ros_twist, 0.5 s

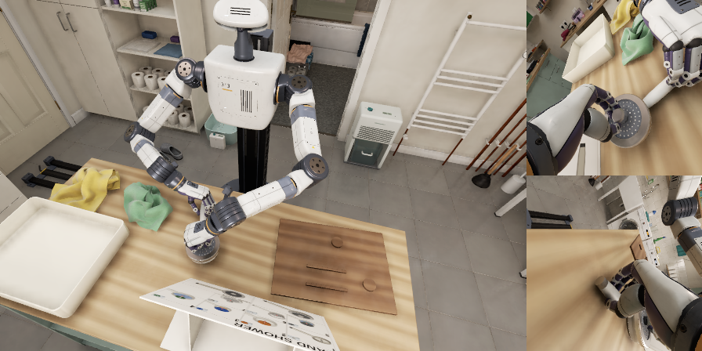R 497 -22 17, 34 25 -91, -40 91 10, 21, tips 16 28 124, 21 64 125, 5 64 125, -13 60 122, -27 61 109. L 644 40 60, 1 1 -100, -23 97 0, 15, tips 11 -31 123, 24 -66 125, 5 -56 123, -10 -41 57, -21 -40 52. Base. Camera 1016 312 845, -67 -15 -73, -25 97 4

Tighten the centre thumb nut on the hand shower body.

right_twist: {linear: {x: 0.000, y: 0.000, z: 0.000}, angular: {x: 0.00, y: 0.00, z: 0.00}}
right_gripper: {position: 0.006}
right_thumb: {thumb_x: 0.000, thumb_y: 0.000, thumb_z: 0.000}
right_index: {index_x: 0.000, index_y: 0.000, index_z: 0.000}
right_middle: {middle_x: 0.000, middle_y: 0.000, middle_z: 0.000}
right_ring: {ring_x: 0.000, ring_y: 0.000, ring_z: 0.000}
right_little: {little_x: 0.000, little_y: 0.000, little_z: 0.000}
left_twist: {linear: {x: 0.000, y: 0.001, z: 0.001}, angular: {x: 0.00, y: 0.01, z: -1.10}}
left_gripper: {position: 0.000}
left_thumb: {thumb_x: 0.004, thumb_y: -0.005, thumb_z: -0.001}
left_index: {index_x: 0.000, index_y: -0.004, index_z: 0.001}
left_middle: {middle_x: 0.000, middle_y: -0.002, middle_z: 0.002}
left_ring: {ring_x: -0.001, ring_y: -0.005, ring_z: -0.002}
left_little: {little_x: -0.001, little_y: -0.002, little_z: -0.003}
cmd_vel: {linear: {x: 0.000, y: 0.000}, angular: {z: 0.000}}
